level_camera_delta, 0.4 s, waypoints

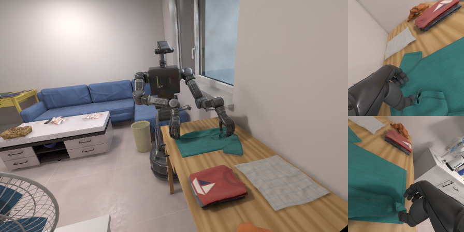R -13 556 966, 0 100 1, -8 1 -100, 40, tips 15 20 124, 21 74 125, 4 74 125, -12 74 121, -28 77 109. L 308 557 954, 0 100 0, -42 0 91, 40, tips 15 -20 124, 21 -74 125, 4 -74 125, -12 -74 122, -28 -77 109. Base. Camera 1362, -3 39 92, 100 7 0

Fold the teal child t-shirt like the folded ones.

R502453489499485501501t500500500i500500500m500500500r500501500l500500500 L501453491500513500501t500500500i500500500r500500500l499500501 B500500500
